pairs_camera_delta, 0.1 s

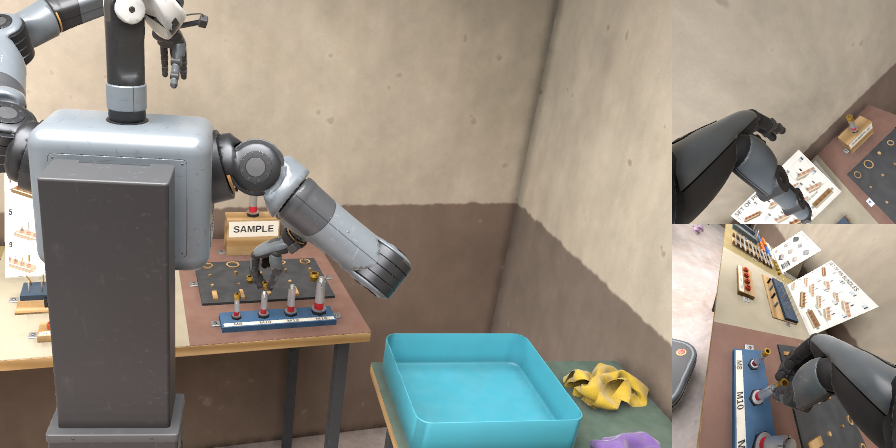R -173 145 1646, -9 91 40, -92 -23 31, 7, tips 17 35 124, 25 59 125, 6 59 125, -13 42 58. L -395 -361 1651, -9 92 38, 11 39 -92, 96, tips 17 13 122, 29 -106 123, 6 -107 125, -18 -107 121. Camera 875, 9 -92 -38

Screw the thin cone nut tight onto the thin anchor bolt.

R: position x=-1 y=+4 z=-1 rotation rx=+0.7 ry=+0.4 rz=+0.1 grip=-7 thumb thumb_x=+1 thumb_y=+8 thumb_z=-2 index index_x=+0 index_y=-4 index_z=-1 middle middle_x=+0 middle_y=-5 middle_z=-2 ring ring_x=+0 ring_y=+0 ring_z=+0 | L: position x=+0 y=+0 z=+0
